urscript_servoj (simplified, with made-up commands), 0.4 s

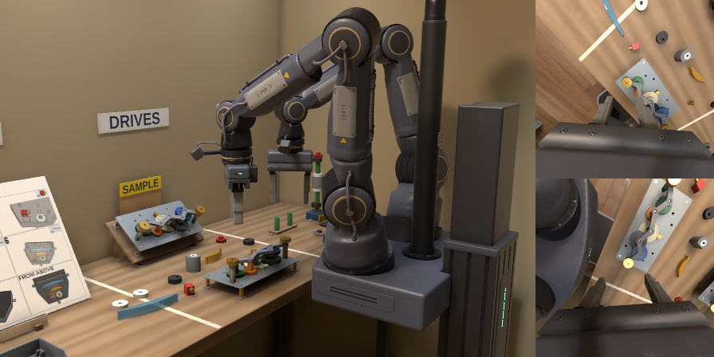R joints -67 34 -15 103 -4 59 114, 287 92 188, 0 0 -100, 85 52 0, 70. L joints 31 -9 19 126 -19 59 -137, 284 304 188, 0 0 -100, 72 -70 0, 42. Torso joints 516. Camera -516 1254 524, 59 -78 -20, -80 -60 0
right: servoj([-1.1656, 0.5989, -0.2592, 1.8029, -0.0691, 1.0375, 1.9922])
right: rq_move(93)
left: servoj([0.5416, -0.1610, 0.3298, 2.2027, -0.3385, 1.0378, -2.3931])
left: rq_move(158)
set_torso([0.516])

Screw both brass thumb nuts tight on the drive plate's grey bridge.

right: servoj([-1.2010, 0.4798, -0.2683, 1.8418, -0.0869, 1.1242, 2.0124])
left: servoj([0.5035, -0.2993, 0.3283, 2.2046, -0.2698, 1.1698, -2.4304])
left: rq_move(85)
